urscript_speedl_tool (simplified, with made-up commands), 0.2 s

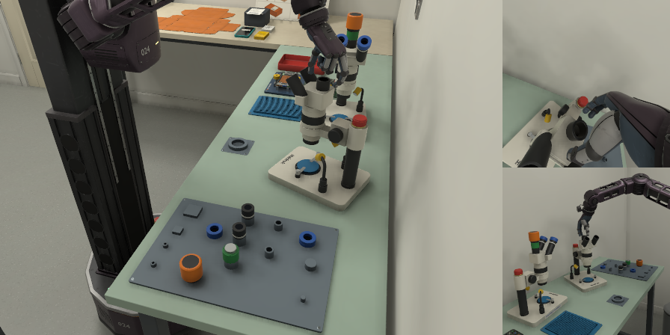R 170 365 866, -12 99 8, 76 14 -63, 59, tips 12 3 104, 20 74 105, 5 75 105, -8 34 56, -18 32 50. Base. Camera 651, 0 59 81, 100 0 0

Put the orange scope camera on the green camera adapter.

speedl(in_tool([-0.086, 0.011, -0.055, -0.05, 0.02, 0.18]), a=5)
rq_move(70)
set_thumb([0.000, 0.000, 0.000])
set_index([0.000, 0.000, 0.000])
set_middle([0.000, 0.000, 0.000])
set_ring([0.000, 0.000, 0.000])
set_little([0.000, 0.000, 0.000])
set_base([0.000, 0.000, 0.00])
